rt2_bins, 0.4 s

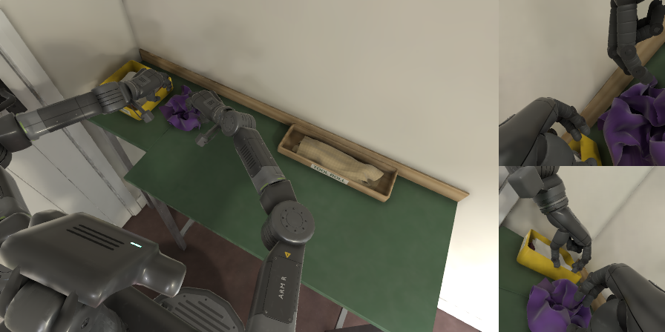R 624 278 71, 18 51 -84, 29 79 54, 30, tips 15 24 124, 23 69 125, 6 69 125, -10 40 66, -21 39 60. L 638 424 72, 44 18 -88, -89 16 -42, 30, tips 15 -24 124, 24 -69 125, 6 -69 125, -10 -41 65, -22 -39 59. Base. Camera 146 -154 775, 47 23 -85, 49 -87 4

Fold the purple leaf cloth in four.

0 128 128 126 128 128 128 174 128 128 128 128 128 128 128 128 128 128 128 128 128 128 128 129 128 125 128 128 128 175 128 128 128 128 128 128 128 128 128 128 128 128 128 128 128 128 128 128
